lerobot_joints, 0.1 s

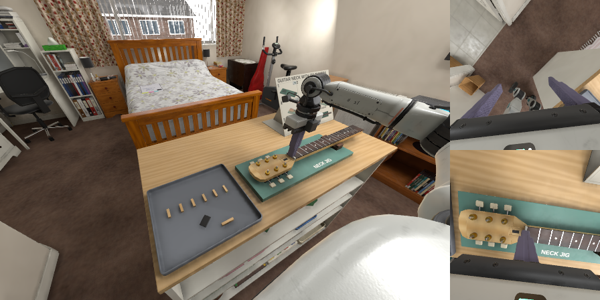R joints 77 84 -72 91 -92 95 12, 403 -529 73, 1 0 -100, -8 -100 0, 0. L joints 122 59 -104 99 -72 101 -92, 438 323 201, 0 0 -100, 74 -68 0, 128. Torso joints 366. Base. Camera 141 -45 467, 66 -42 -62, -54 -84 0
{"right_j1.pos": 76.7, "right_j2.pos": 83.6, "right_j3.pos": -71.6, "right_j4.pos": 91.0, "right_j5.pos": -91.6, "right_j6.pos": 94.8, "right_j7.pos": 11.6, "right_grip.pos": 0, "left_j1.pos": 121.7, "left_j2.pos": 58.8, "left_j3.pos": -104.1, "left_j4.pos": 99.1, "left_j5.pos": -71.7, "left_j6.pos": 100.7, "left_j7.pos": -92.5, "left_grip.pos": 100, "t1.pos": 365.9, "forward.pos": 0.0, "left.pos": 0.0, "turn_left.pos": 0.0}

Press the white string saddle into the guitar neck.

{"right_j1.pos": 76.2, "right_j2.pos": 83.4, "right_j3.pos": -72.0, "right_j4.pos": 90.6, "right_j5.pos": -91.5, "right_j6.pos": 94.3, "right_j7.pos": 11.4, "right_grip.pos": 0, "left_j1.pos": 121.7, "left_j2.pos": 58.4, "left_j3.pos": -104.1, "left_j4.pos": 98.8, "left_j5.pos": -71.6, "left_j6.pos": 100.8, "left_j7.pos": -92.4, "left_grip.pos": 100, "t1.pos": 365.0, "forward.pos": 0.0, "left.pos": 0.0, "turn_left.pos": 0.0}
